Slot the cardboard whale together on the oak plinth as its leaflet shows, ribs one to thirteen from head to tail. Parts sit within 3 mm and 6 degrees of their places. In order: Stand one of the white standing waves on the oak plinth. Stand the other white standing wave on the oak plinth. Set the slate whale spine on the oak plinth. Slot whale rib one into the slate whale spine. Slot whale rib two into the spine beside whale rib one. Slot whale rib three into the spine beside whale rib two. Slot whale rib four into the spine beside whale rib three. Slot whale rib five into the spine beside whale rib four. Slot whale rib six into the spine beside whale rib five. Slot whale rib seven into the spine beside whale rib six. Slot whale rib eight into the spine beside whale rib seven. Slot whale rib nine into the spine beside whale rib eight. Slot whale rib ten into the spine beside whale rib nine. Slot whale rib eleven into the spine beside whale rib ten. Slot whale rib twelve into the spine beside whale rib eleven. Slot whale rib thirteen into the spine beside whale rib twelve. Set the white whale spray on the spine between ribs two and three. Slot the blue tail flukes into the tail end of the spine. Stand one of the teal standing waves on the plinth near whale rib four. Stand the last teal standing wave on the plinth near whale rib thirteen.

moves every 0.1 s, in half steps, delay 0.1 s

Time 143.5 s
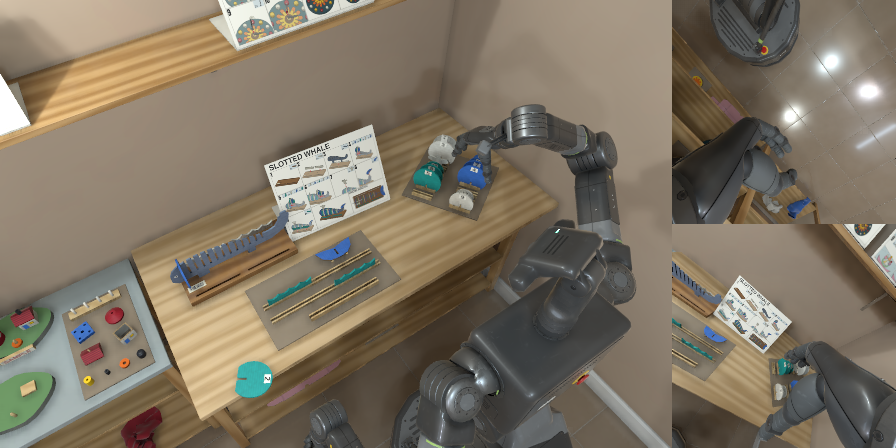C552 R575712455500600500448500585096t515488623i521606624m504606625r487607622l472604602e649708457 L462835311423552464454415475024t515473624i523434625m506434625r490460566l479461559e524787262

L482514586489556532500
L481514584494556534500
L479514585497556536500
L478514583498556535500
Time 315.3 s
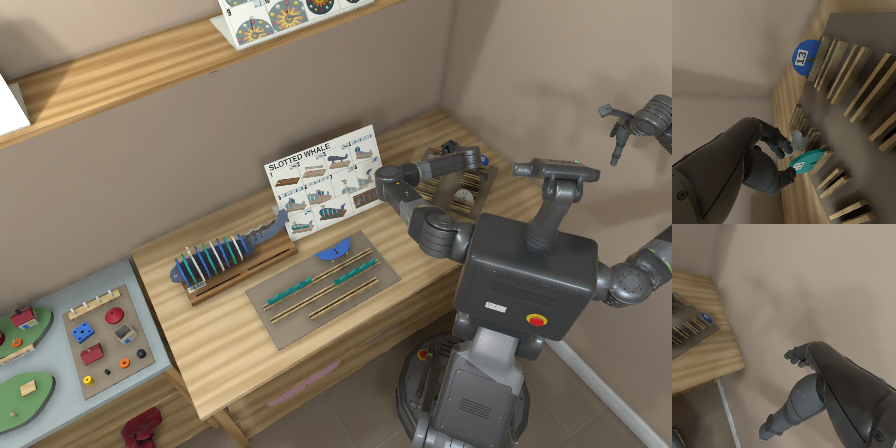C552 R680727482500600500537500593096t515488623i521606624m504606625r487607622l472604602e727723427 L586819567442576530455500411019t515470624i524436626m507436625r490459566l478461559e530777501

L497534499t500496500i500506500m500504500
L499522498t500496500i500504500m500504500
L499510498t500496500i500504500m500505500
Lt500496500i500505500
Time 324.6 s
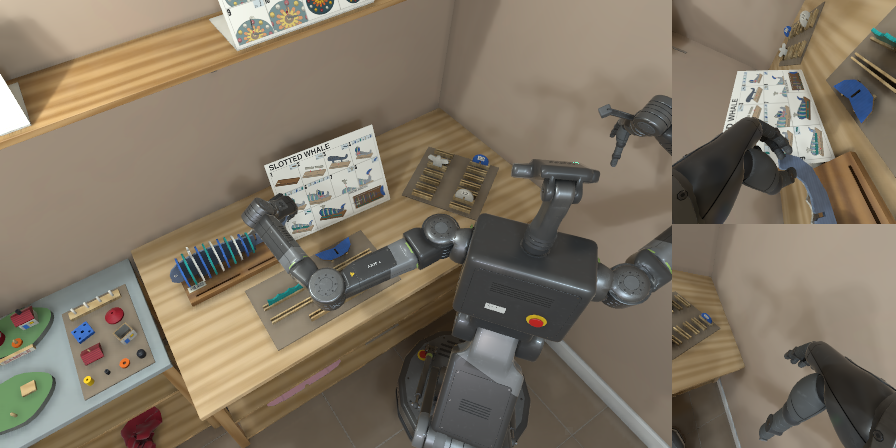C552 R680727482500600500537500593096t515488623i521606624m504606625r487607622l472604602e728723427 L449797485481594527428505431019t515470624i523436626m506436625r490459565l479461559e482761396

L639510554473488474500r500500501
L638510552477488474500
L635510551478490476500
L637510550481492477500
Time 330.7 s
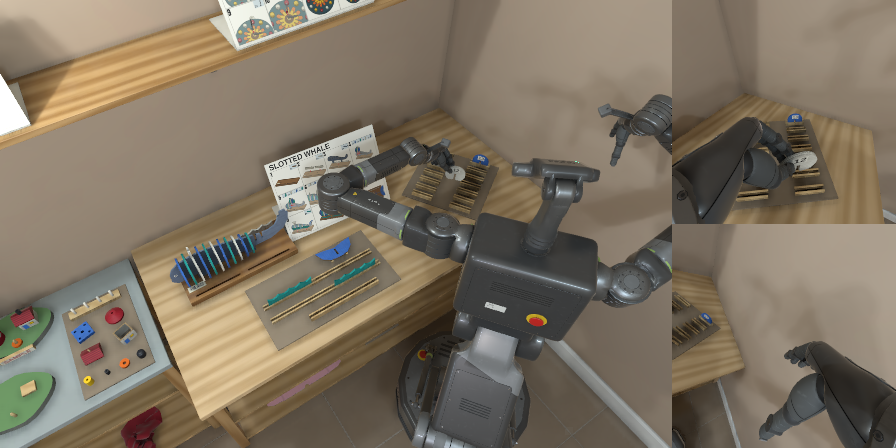C552 R680727482500600500537500593096t515488623i521606624m504606625r487607622l472604602e728723427 L579788529558581490483501402001t515463624i524447626m507446625r490458557l478459552e481751459

L369458450500446500500e457500349
L367470448498444501500e471508346
L365478449498444501500e487510349
L363484450499444503500e501506352
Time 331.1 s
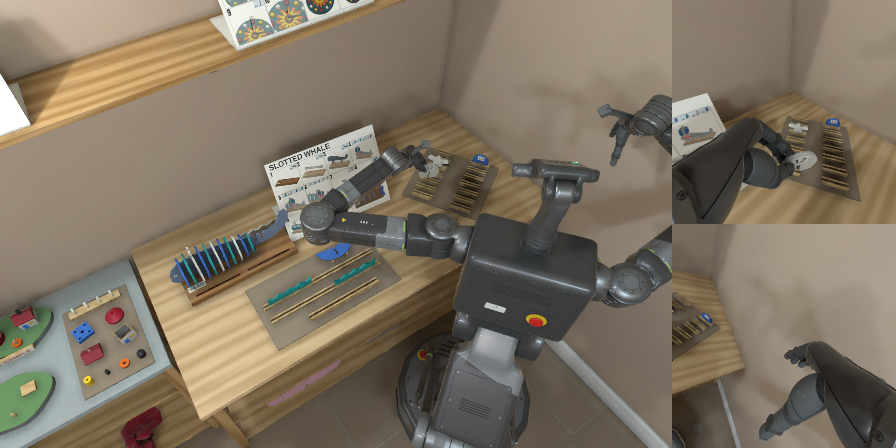C552 R680727482500600500537500593096t515488623i521606624m504606625r487607622l472604602e727723427 L553780520558581513520501402001t515463624i524447626m507446625r490458556l478458551e475751429

L365486449500444500500e514508358
L365488449500442500500e524510368
L365488449498442501500e531504379
L365488451499442503500e535504401
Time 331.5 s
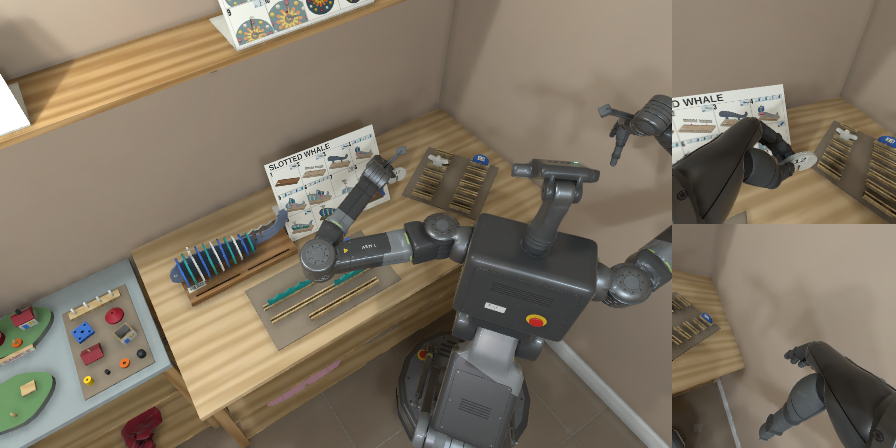C552 R680727482500600500537500593096t515488623i521606624m504606625r487607622l472604602e728723427 L525777511549580534556501417001t515463624i524447626m507446625r490458556l478458551e479753403

L364486454499442503500e535500412
L364486454501442502500e534502427
L366488453499444503500e530498445
L367488455498442501500e522508457
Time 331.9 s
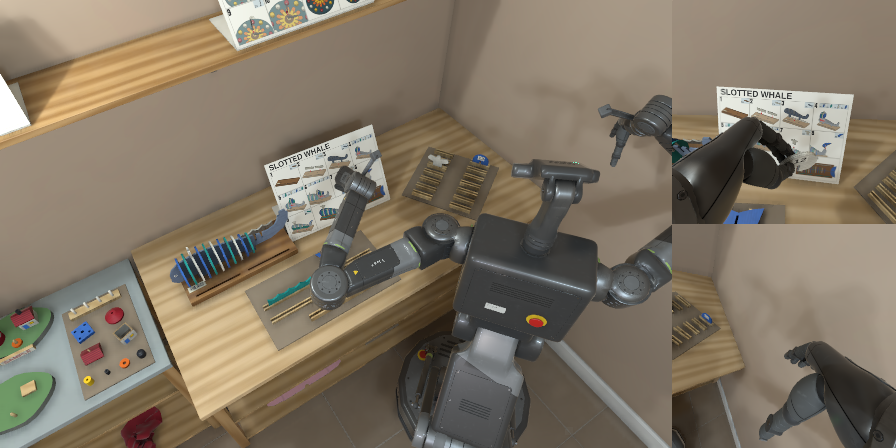C552 R680727481500600500537500593096t515488623i521606624m504606625r487607622l472604602e727723427 L498775502532581550583501445001t515463624i524447626m507446625r490458556l478458551e486754387

L367488455498442501500e514532480
L368488457501442502500e506546500
L368488457499442503500e500530504
L368492457499442503500e497506503
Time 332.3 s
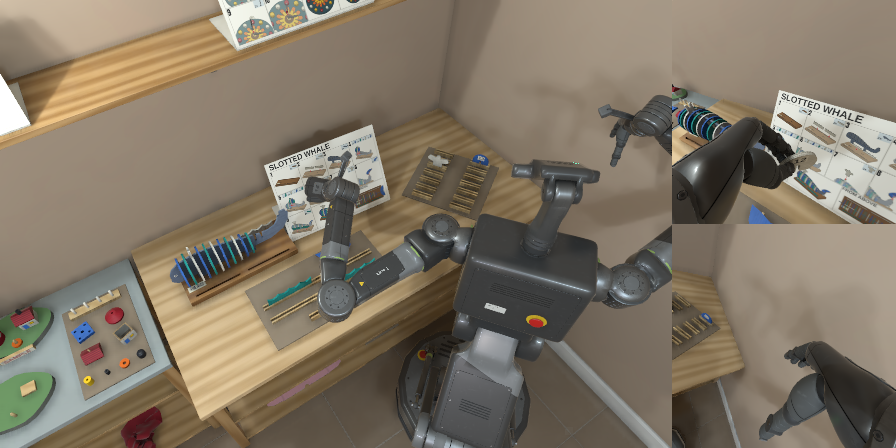C552 R680727482500600500537500593096t515488623i521606624m504606625r487607622l472604602e727723427 L470773493510581558598501481001t515463624i524447626m507446625r490458556l478458551e488760385

L368494457499442503500e493490509
L368504457499442503500t503485495r500499499e489488517
L369512460498442501500e484490525
L372528461498442501500
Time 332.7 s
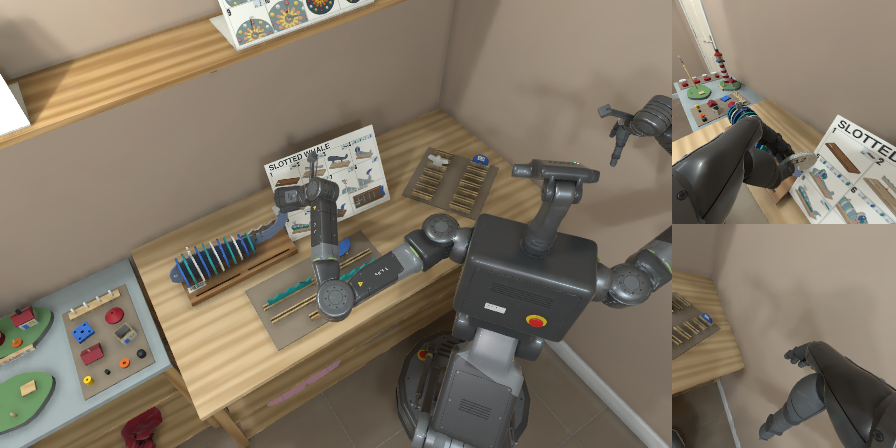C552 R680727482500600500537500593096t515488623i521606624m504606625r487607622l472604602e727723427 L443773484487581557598502520001t516463624i524447626m507446625r490457556l478458551e486758388

L379546465499446503500
L406576472499458503500
L438598483499472503500
L469596493
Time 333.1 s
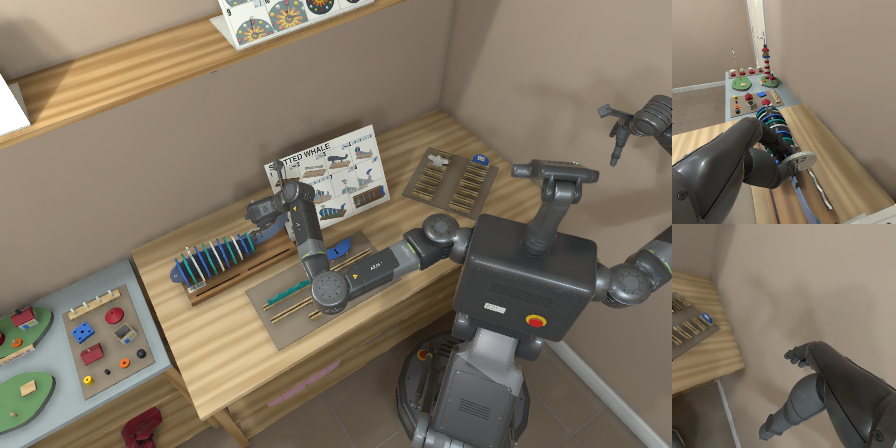C552 R680727482500600500537500593096t515488623i521606624m504606625r487607622l472604602e727723427 L420785476469581550586502550001t516463624i524447626m507446625r490457556l478458551e484761393

L492576501
L503552503
L505534502
L503516501
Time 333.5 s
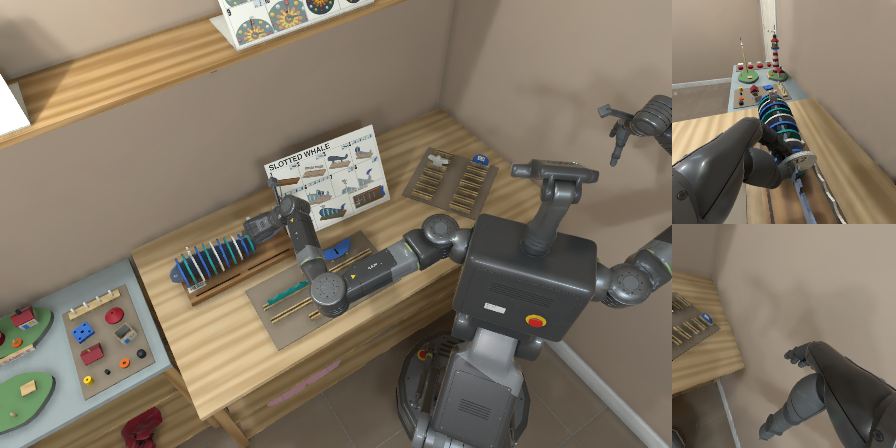C552 R680727482500600500537500593096t515488623i521606624m504606625r487607622l472604602e728723427 L417799476467581548585503553001t516463624i524447626m507446625r490457556l478458551e484765393

L503506501500498500500
hold
hold
hold
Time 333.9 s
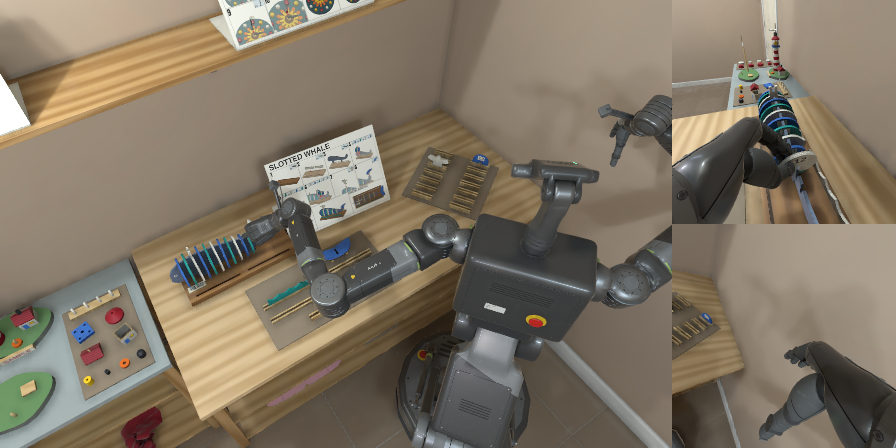C552 R680727482500600500537500593096t515488623i521606624m504606625r487607622l472604602e728723427 L417801476467581548584502554001t516463624i524447626m507446625r490457556l478458551e484765393

hold
hold
L503496503
L504496505
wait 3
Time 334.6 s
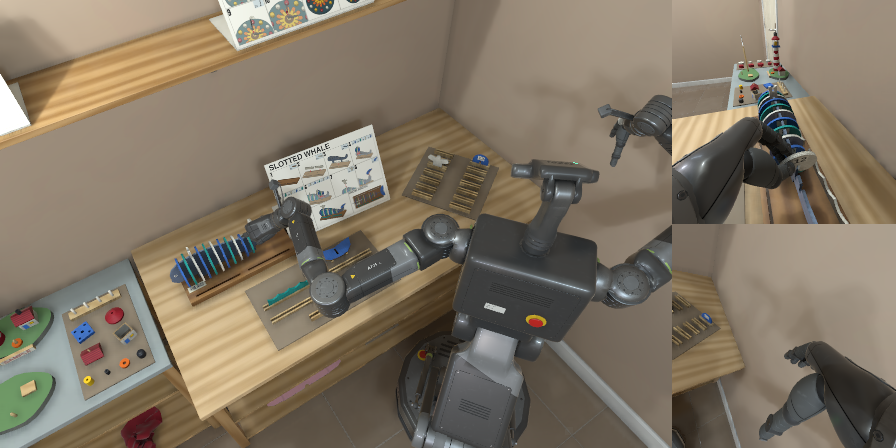C552 R680727482500600500537500593096t515488623i521606624m504606625r487607622l472604602e728723427 L418801476467581548584503554001t516463624i524447626m507446625r490457556l478458551e484765393

L501502502501500497500
L499508503504498494500
L501516502
L503522501
L503516501
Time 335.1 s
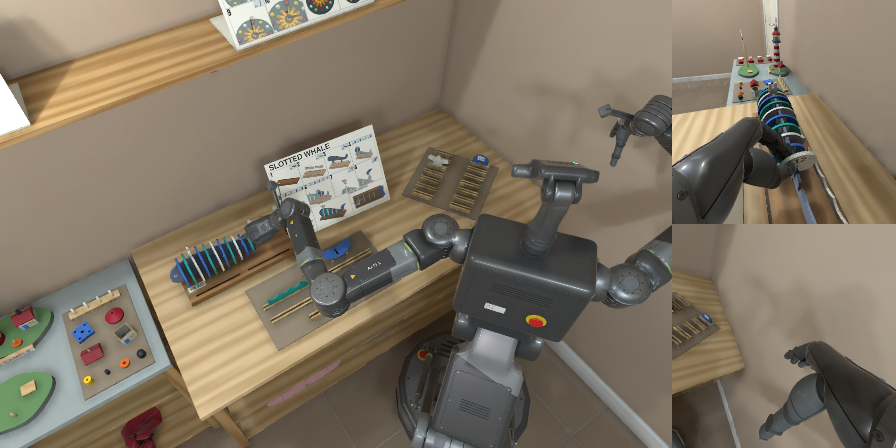C552 R680727482500600500537500593096t515488623i521606624m504606625r487607622l472604602e728723427 L417803476468581549584499555001t516463624i524447626m507446625r490457556l478458551e484766394

L503506501
hold
hold
L503510501
L503524501
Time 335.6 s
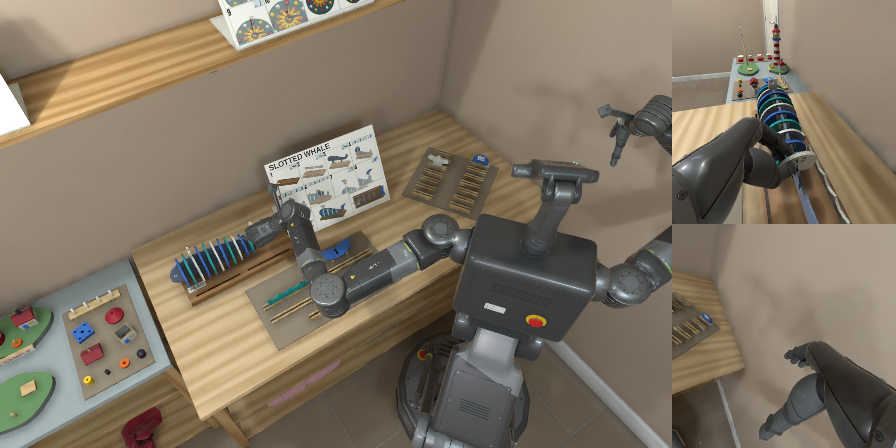C552 R680727482500600500537500593096t515488623i521606624m504606625r487607622l472604602e728723427 L417805476468581549584499555001t516463624i524447626m507446625r490457556l478458551e484767394

L503532501
L503532501
L503526501
L502518499
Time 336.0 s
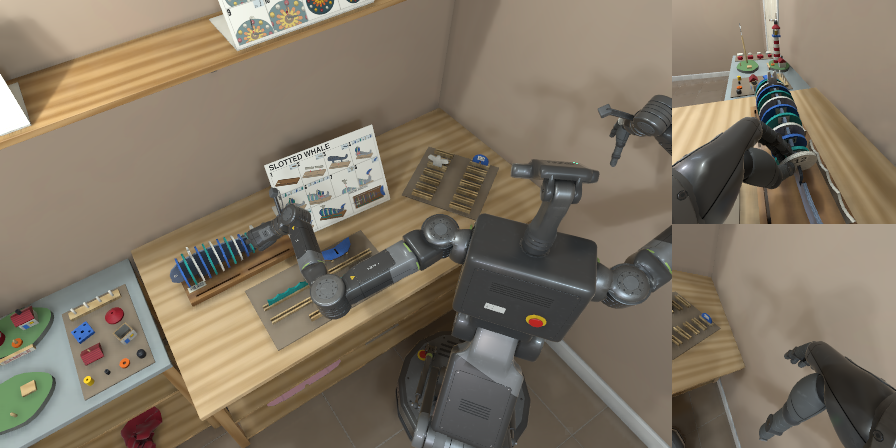C552 R680727482500600500537500593096t515488623i521606624m504606625r487607622l472604602e728723427 L417811477468581549584499555001t516463624i524447626m507446625r490457556l478458551e485769394

L503508501503500501500
hold
L503498501500500500500
hold
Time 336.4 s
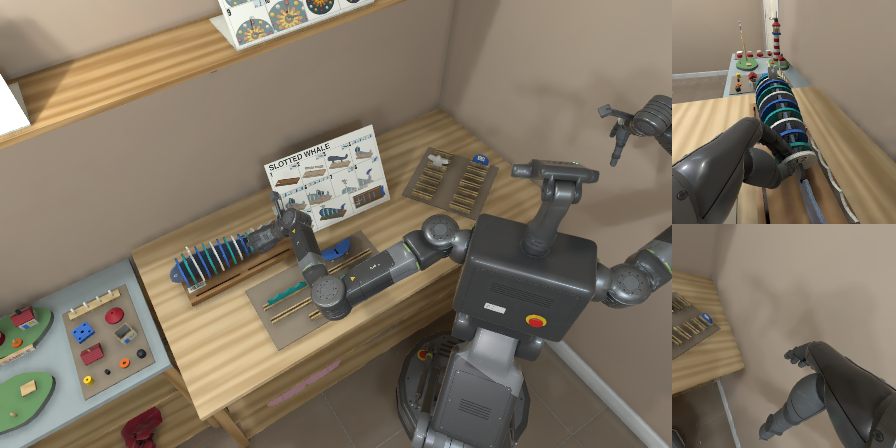C552 R680727482500600500537500593096t515488623i521606624m504606625r487607622l472604602e728723427 L417813477468580550584499555001t516463624i524447626m507446625r490457556l478458551e485770394

hold
hold
L503494501t501492498i499505499m500503499
L503490501t499500500i500501500m500501500
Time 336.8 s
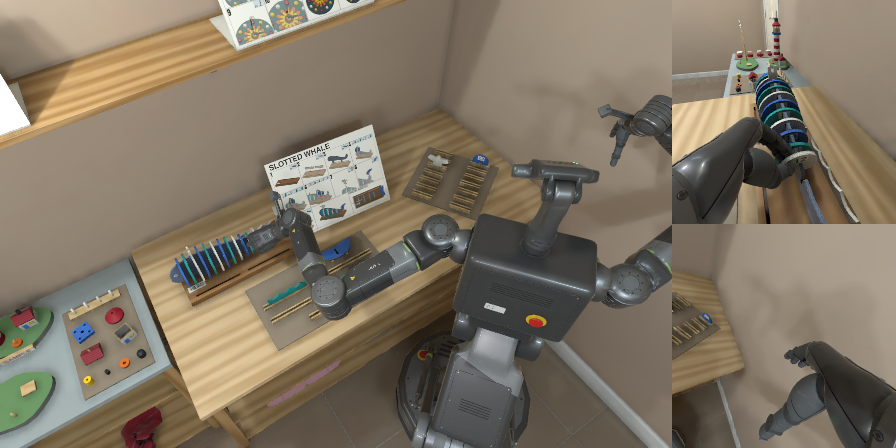C552 R680727482500600500537500593096t515488623i521606624m504606625r487607622l472604602e728723427 L417813476468581550583499555001t516463624i524447626m507446625r490457556l478458551e485770394

L505482502t500501500i500499500m500499500
L508476503t500501500i500497500m500498500
L509466501t500501500i500497500m500497500
L510460498t500502500i500497500m500497500
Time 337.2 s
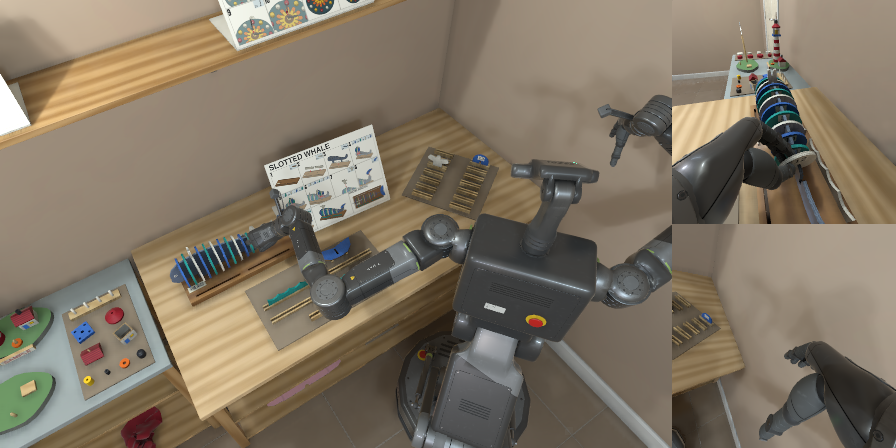C552 R680727482500600500537500593096t515488623i521606624m504606625r487607622l472604602e728723427 L418809477468581550584499555006t516465625i525444626m507443626r490457556l478458551e485768394

L515456501498504501500t500507500i499490500m500493500r500502504l501502502
L524456508497508499500t500505499i499492499l501502503
L552452525492518495500r500502507l501502506
L583452543486530492500
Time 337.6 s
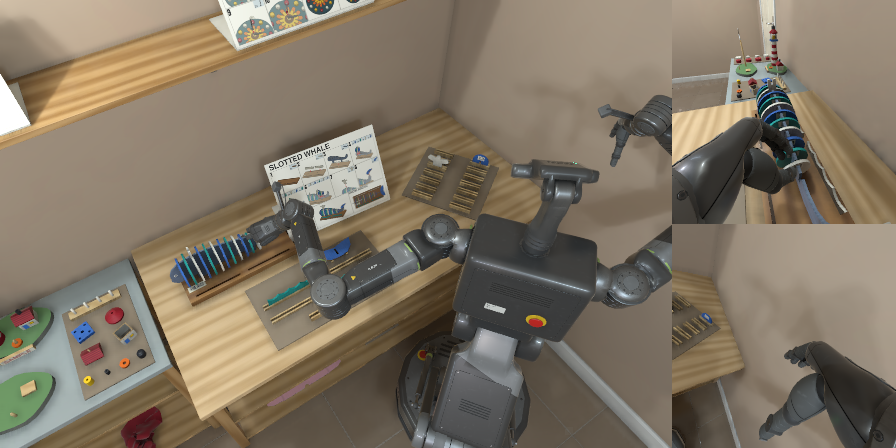C552 R680727481500600500537500593096t515488623i521606624m504606625r487607622l472604602e728723427 L423801478472582550586499550019t515470624i524436625m507437626r490459560l479461555e485765392

L610462558482540492500
L623476564478544493500r500500502l500500502
L630488566476546492500i500501500r500500502l500500502e482478532
L631494568476548494500e480482544
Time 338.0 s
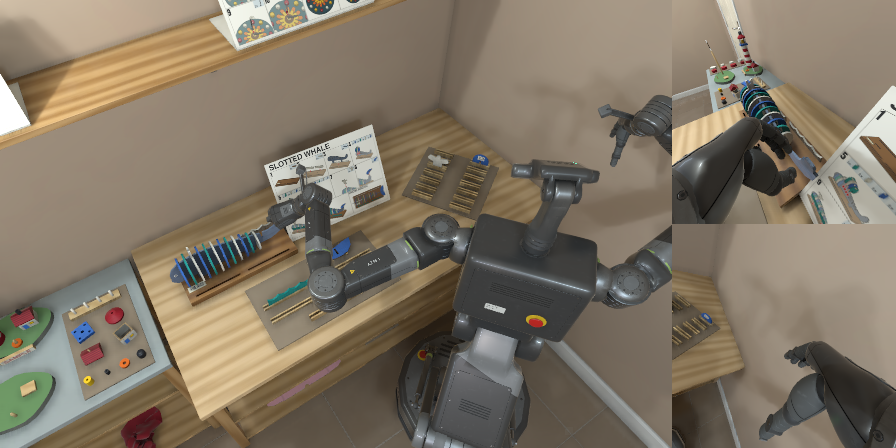C552 R680727482500600500537500593096t515488623i521606624m504606625r487607622l472604602e728723427 L447796489489590543597500524019t516470624i524436625m507437626r490459564l479461558e482758396

L631498568477548496500r500500502e478482555
L631502568476548499500e477480573
L633504567474548499500e476480582
L634504569475548501500e478482598
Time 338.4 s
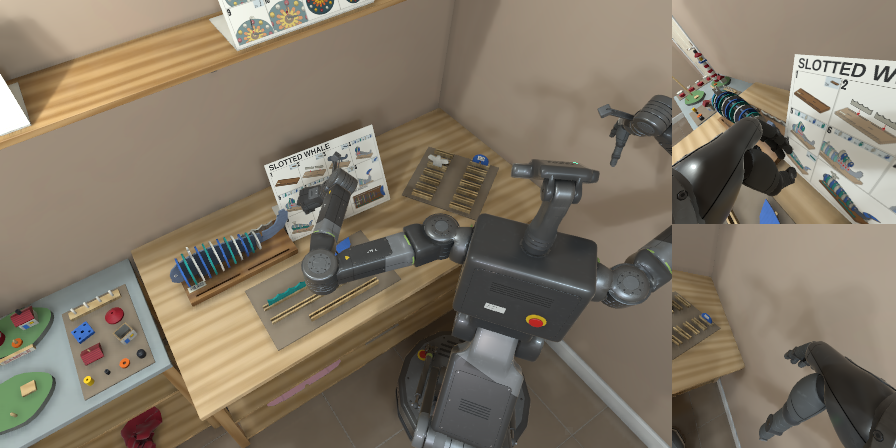C552 R680727482500600500537500593096t515488623i521606624m504606625r487607622l472604602e727723427 L473797502503596529600500492019t516470624i524437625m507437626r490459566l479461559e477755410

L633506567475546503500e483486612
L634506569476546505500e491486628
L635508568478546509500e502488639
L635506568478548510500
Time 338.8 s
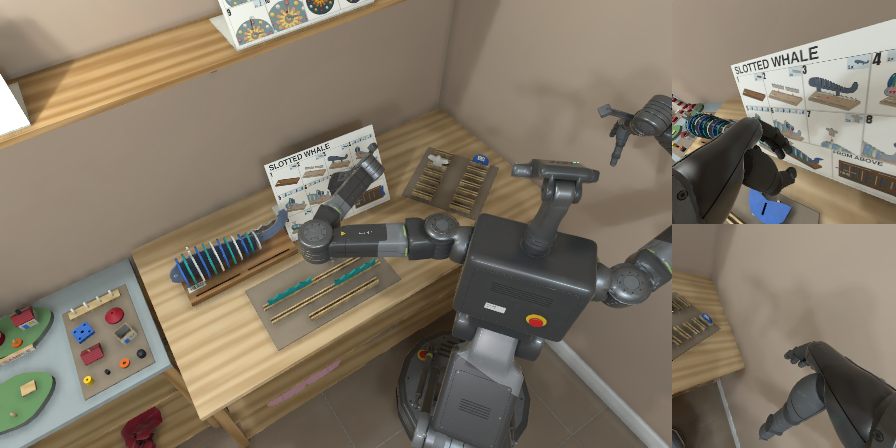C552 R680727482500600500537500593096t515488623i521606624m504606625r487607622l472604602e727723427 L499799514505599511592500461019t516470624i524437625m507437626r490459566l479461559e475752434

L635504566478548510500
L635506566479546512500
L636506564482546513500
L638506565482546515500e570500642
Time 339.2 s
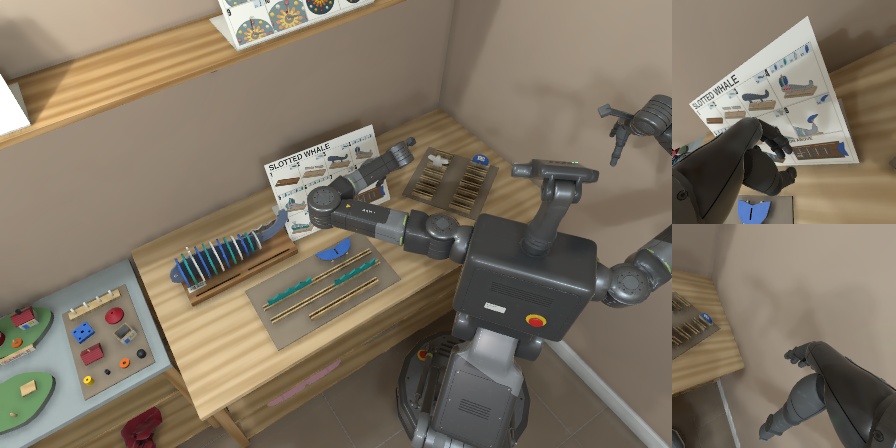C552 R680727482500600500537500593096t515488623i521606624m504606625r487607622l472604602e727723427 L522800525499600497578499437019t516470624i524437625m507437626r490459566l479461559e480751456

L636506564485546517500e583496631
L638506563486546520500e592494623
L634508560488546520500
L637508561491546521500
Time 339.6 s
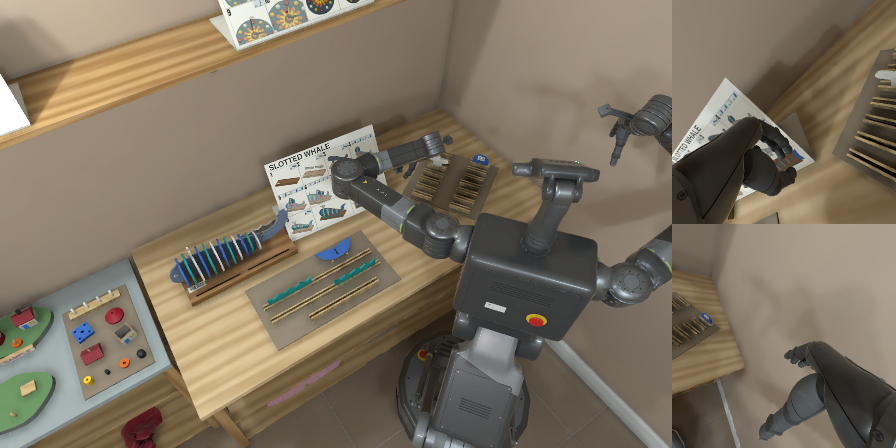C552 R680727482500600500537500593096t515488623i521606624m504606625r487607622l472604602e728723427 L551802539482598488551499414019t516470624i524437625m507437626r490459566l479461559e501751488

L639508560491548521500
L636508559493548522500
L636506557495546521500e627492563
L636506557498546522500
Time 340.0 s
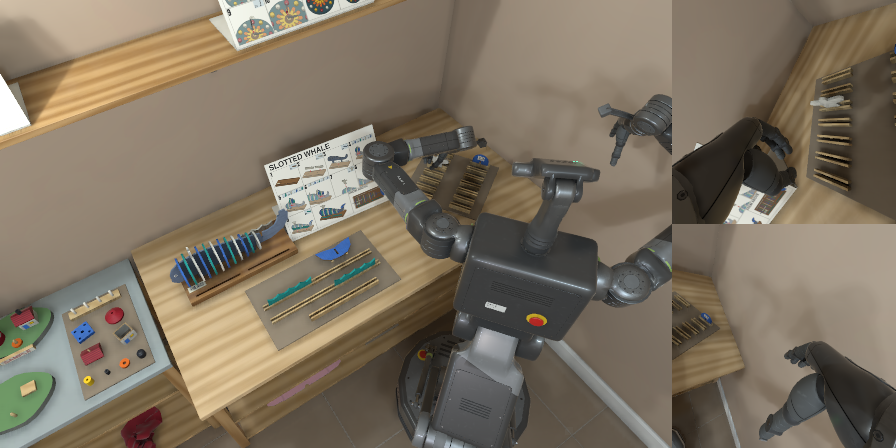C552 R680727482500600500537500593096t515488623i521606624m504606625r487607622l472604602e727723427 L577804552464593491521499402019t516470624i524437625m507437626r490459566l479461559e526751504

L636506557500546523500
L633508556500548523500
L633510556502548523500
L634512558504548522500e631506506
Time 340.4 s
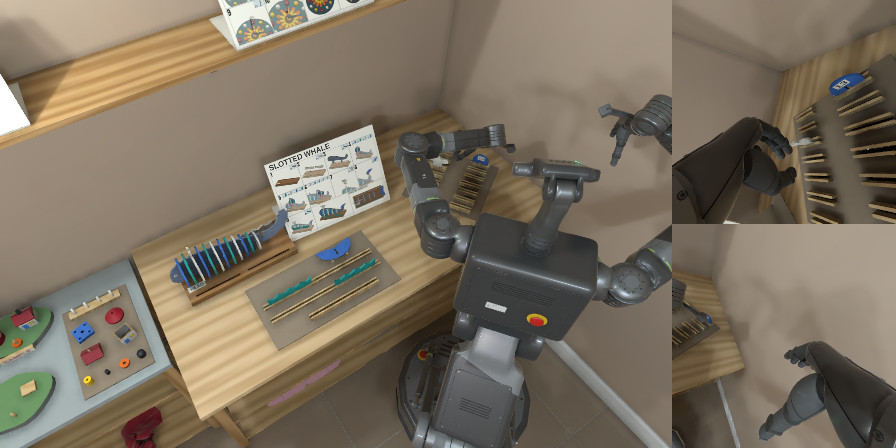C552 R680727482500600500537500593096t515488623i521606624m504606625r487607622l472604602e727723427 L600805562450587502494498400019t516470624i524437625m507437626r490459566l479461559e546751509

L633514556507548523500m499500500e633506494
L628516554510546522500e629514485
L608530546509540518500
L578546536509530512500
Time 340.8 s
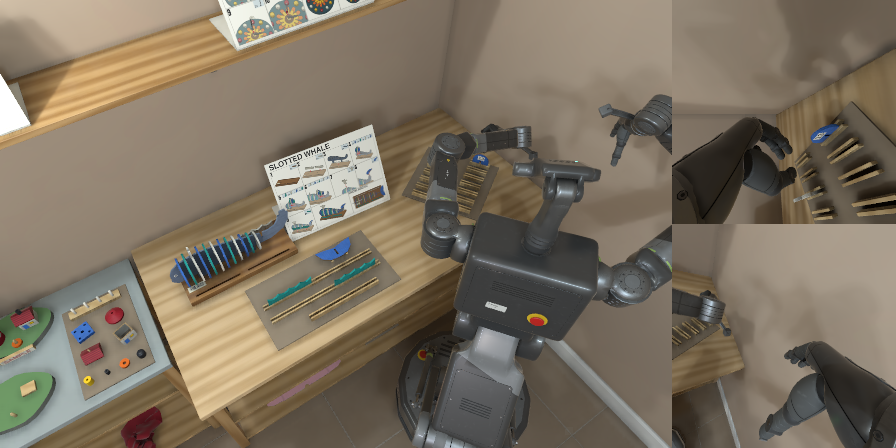C552 R681727482500600500537500593096t515488623i521606624m504606625r487607622l472604602e727723427 L626808574440577522464498407019t516470624i524437625m506436626r490459566l479461559e572753509

L540558521506518504500
L512562508
L496552501
L496536500
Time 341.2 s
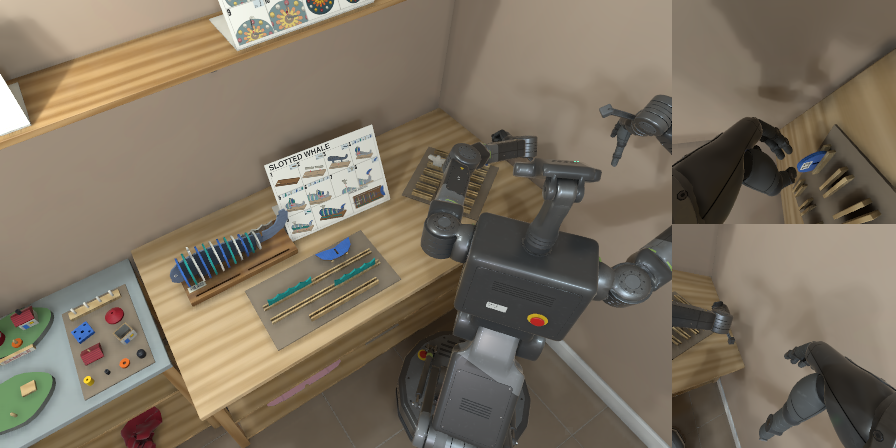C552 R681727482500600500537500593096t515488623i521606624m504606625r487607622l472604602e727723427 L635819578440574530454499411019t516470624i524437625m506436626r490459566l479461559e585760505

hold
L496506500500500500500
hold
hold
hold
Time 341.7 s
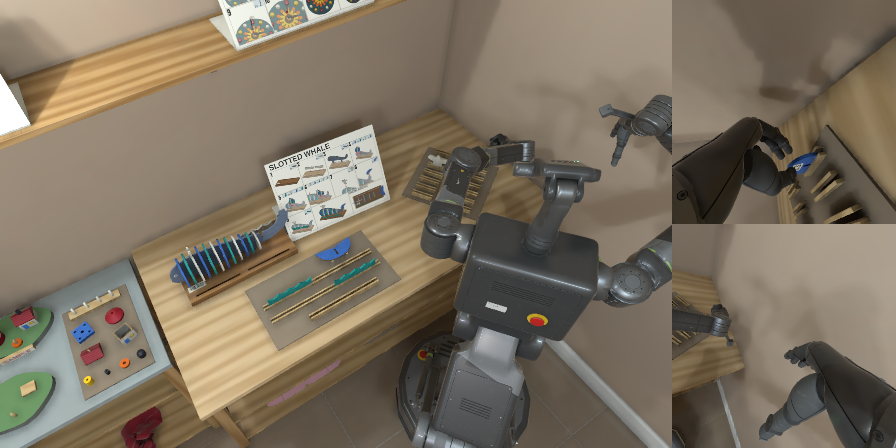C552 R681727482500600500537500593096t515488623i521606624m504606625r487607622l472604602e728723427 L634823578440574530454499411019t516470624i524437625m506436626r490459566l479461559e585763504

hold
hold
L495498498
L494498496
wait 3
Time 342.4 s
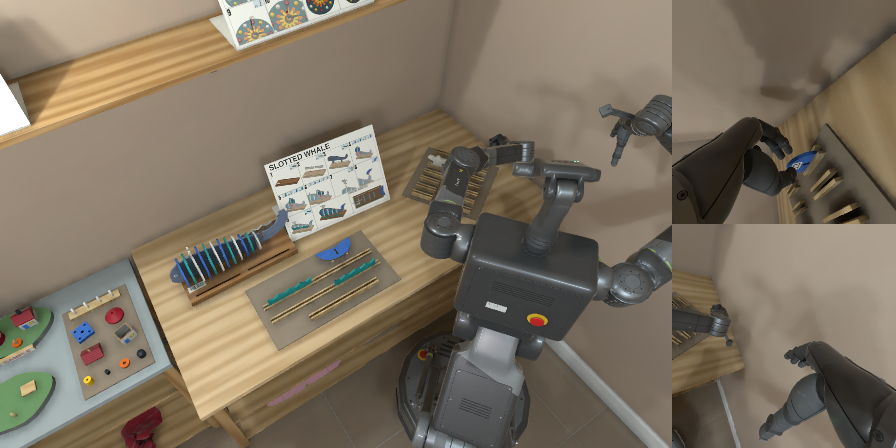C552 R681727482500600500537500593096t515488623i521606624m504606625r487607622l472604602e728723427 L634823577440574530454499411019t516470624i524437625m506436626r490459566l479461559e584763505

L497514499502500499500t499498501i500503500m500504500
L497530499t499497501i500505500m500506500
L499534498t500496500i500505500
L499522498t500494500i500505500m500506500
Lt500494500i500505500m500506500
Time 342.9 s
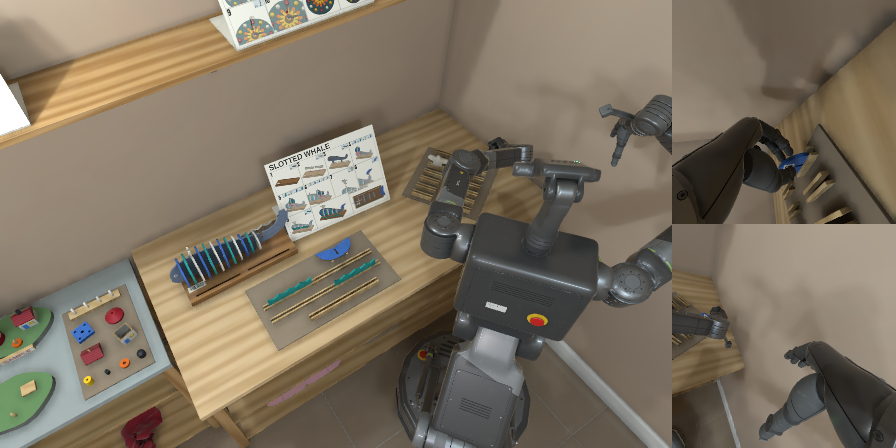C552 R681727482500600500537500593096t515488623i521606624m504606625r487607622l472604602e727723427 L634828578440574531454500411010t515467625i524441625m506442626r490459566l479461559e586767503

Li500505500m500506500
L497498499t500494500i500506500m500505499
Lt500495498i500502499m500502498
Lt501489496i499503498m500504497r500500498l500500499
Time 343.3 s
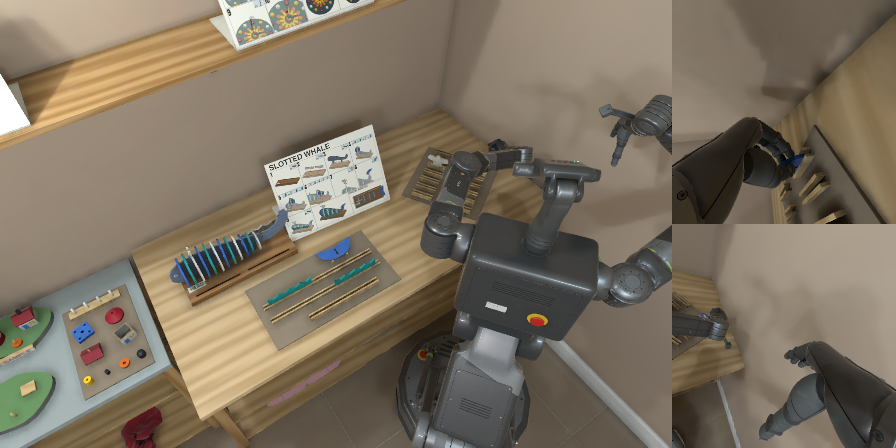C552 R681727482500600500537500593096t515488623i521606624m504606625r487607622l472604602e728723427 L634829578440574531454500411003t515464626i524446626m506447626r490459566l479461559e586767503

Lt502484494i498505497m500507496r500500497l501500497
Li498506497
Li498507497m499508496r500500497
L497488497r500500497l500500498
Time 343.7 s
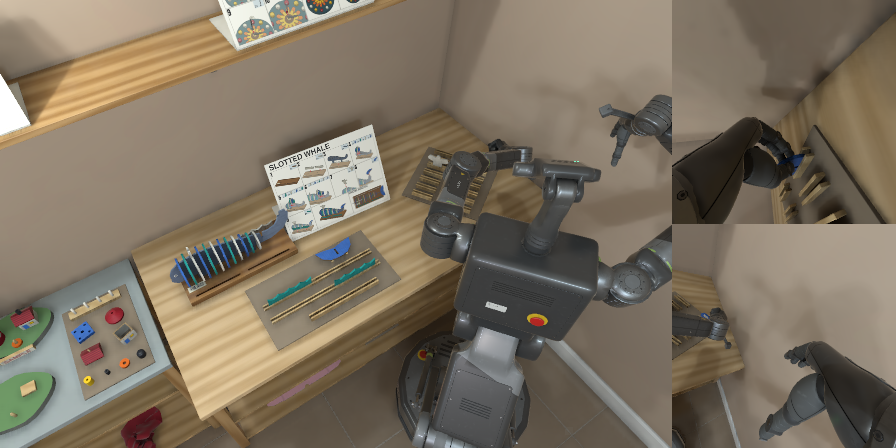C552 R681727482500600500537500593096t515488623i521606624m504606625r487607622l472604602e727723427 L634829578440574531454500411001t515462624i524446625m507446626r490460563l479461557e586767503

L497472497l500500498e491480505
L487444494r500500497l500500498e472460515
L472424487500502500500l500499498e447446525
L438418472500504500500r500500497l500499498
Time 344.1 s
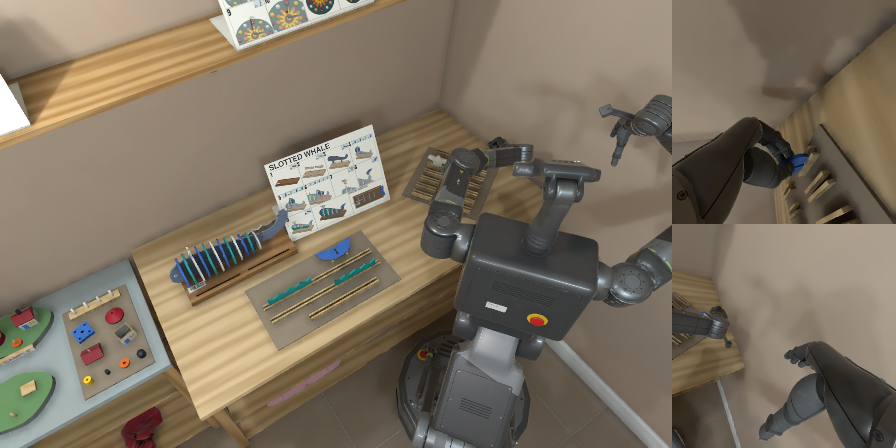C552 R681727482500600500537500593096t515488623i521606624m504606625r487607622l472604602e727723427 L633822577440574531454500411001t515462624i523446625m506447625r491460560l479461554e580760506

L409428458499506498500
L384438448499508498500r499499498l500499498
L375448441500508500500e346456501
L369456439500508500500e349464487
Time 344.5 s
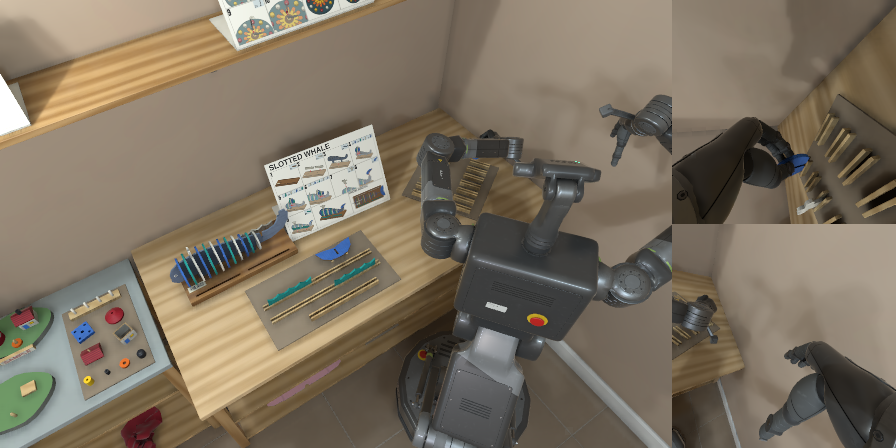C552 R680727482500600500537500593096t515488623i521606624m504606625r487607622l472604602e727723427 L615809569443574535449501414001t515462624i523446625m506447625r490459557l479459552e552750510

L367462438498508501500r500499499l500499499e350470472
L364468436498508501500e349478457
L366470436498510501500e354484443
L366472436500510500500t501485495r500498499e354492426
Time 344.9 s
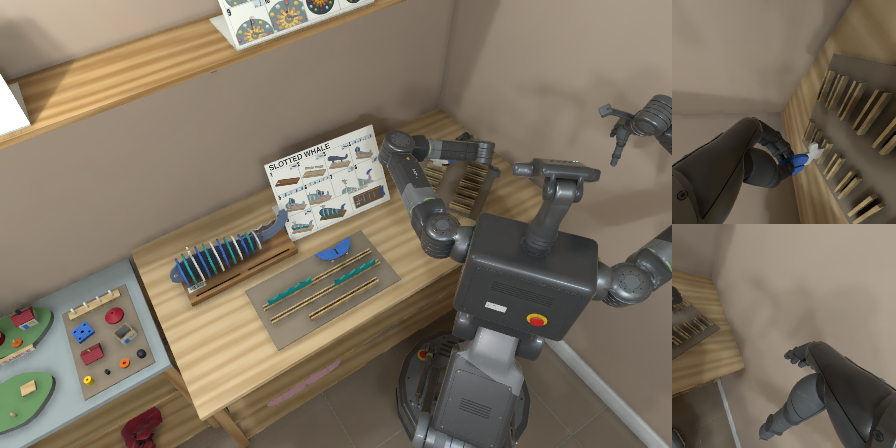C552 R680727482500600500537500593096t515488623i521606624m504606625r487607622l472604602e728723427 L589802557445574538444501417001t515462624i523446625m506447625r490458556l478458551e523745502

L364472436500510500500
L364472436498510501500
L366472436498508501500
L366472436500508500500
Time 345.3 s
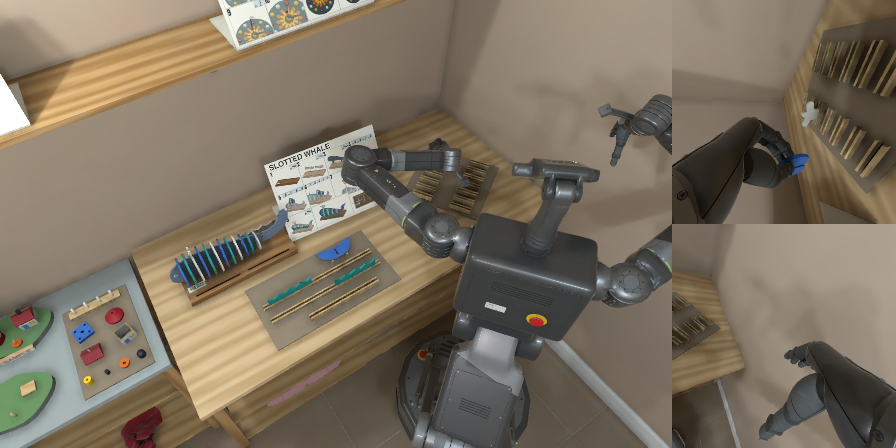C552 R680727482500600500537500593096t515488623i521606624m504606625r487607622l472604602e727723427 L566798547448575542438502421001t515462624i523446625m506447625r490457556l478458551e501746488

L366472436500510500500
L368474435500510500500
L368472435500510500500
L369474437501510502500e470552310
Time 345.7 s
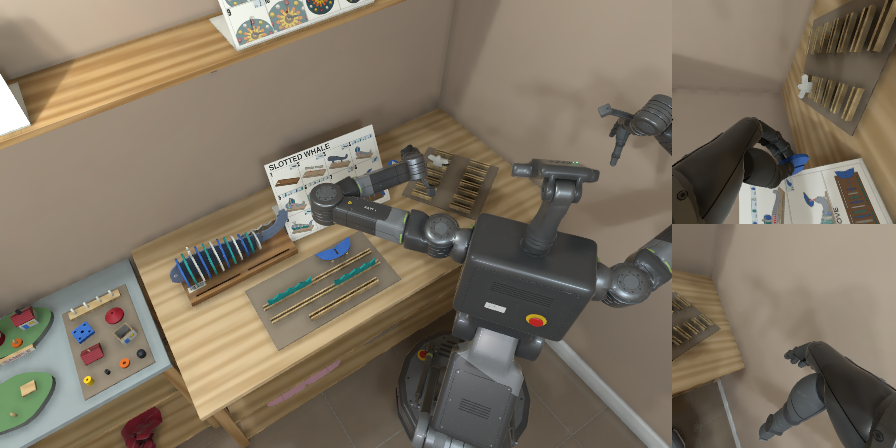C552 R680727482500600500537500593096t515488623i521606624m504606625r487607622l472604602e727723427 L537792533452575546433502426001t515462624i523446625m506447625r490457556l478458551e477756445

L369474437501510502500e492546317
L369474439500510500500e511536333
L367472439498510501500e521518353
L367472439500510500500e528510378
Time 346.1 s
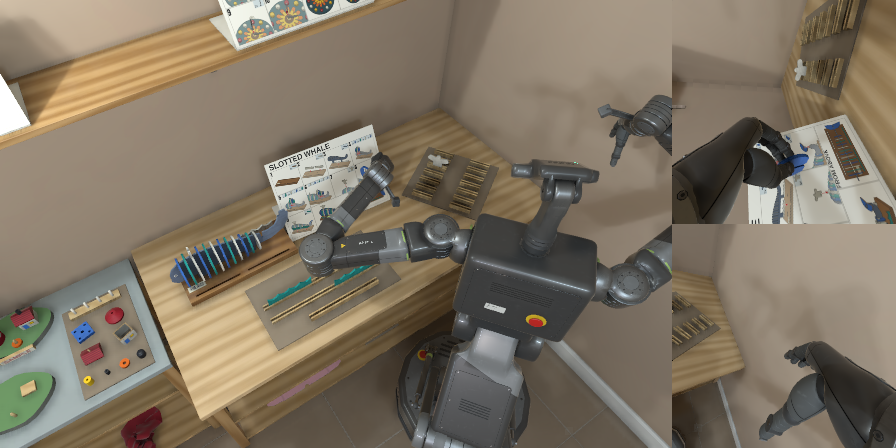C552 R680727482500600500537500593096t515488623i521606624m504606625r487607622l472604602e728723427 L511787520455575549428502431001t515462624i523446625m506447625r490457556l478458551e478763412

L367474439500510500500e530510401
L372474440500510500500e529516425
L370472441498510501500e523518448
L369474439498510501500e517524472
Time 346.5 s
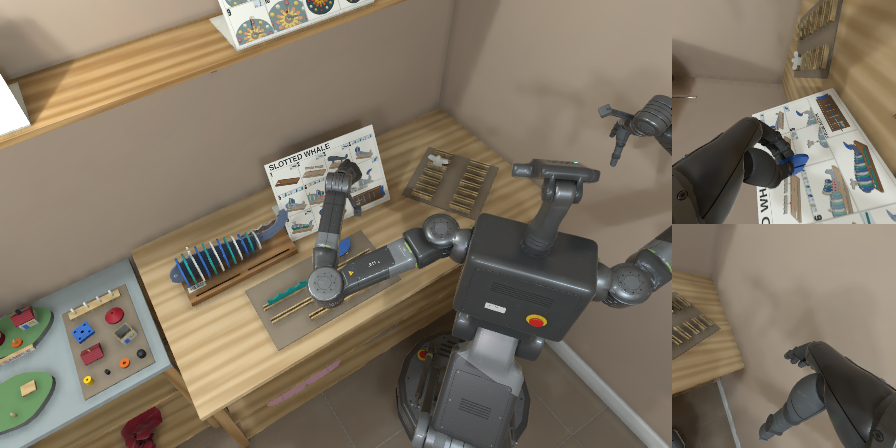C552 R680727482500600500537500593096t515488623i521606624m504606625r487607622l472604602e728723427 L488782510459575552424503435001t515462624i523446625m506447625r490457556l478458551e483765397

L370474441500510500500e510520488
L373478442500510500500
L370482441499510503500
L370492441499512503500
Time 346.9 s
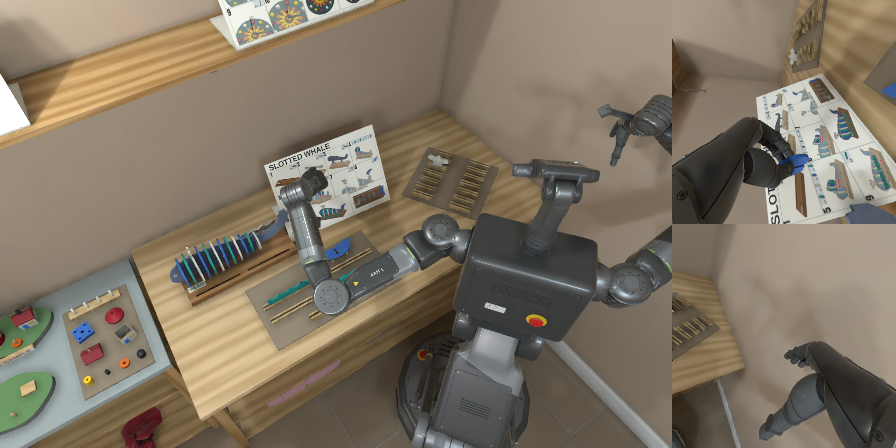C552 R680727482500600500537500593096t515488623i521606624m504606625r487607622l472604602e728723427 L458777496463575556419504441001t515462624i523446625m506447625r490457556l478458551e485769394

L370500441498512501500
L373518444498510501500
L381540447498508501500
L411570459496506501500
